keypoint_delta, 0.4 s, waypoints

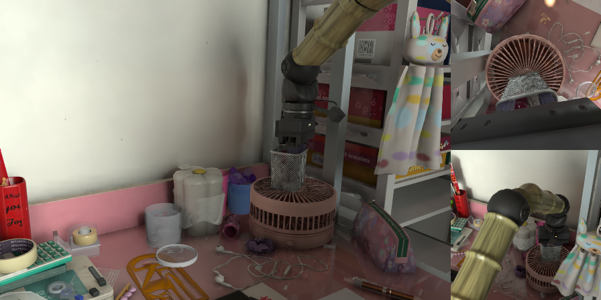R 155 262 846, 0 100 -7, -45 -6 -89, 38. Camera 394, 0 24 97, 100 -2 0

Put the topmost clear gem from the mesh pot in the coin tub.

R500506499498501496502501504
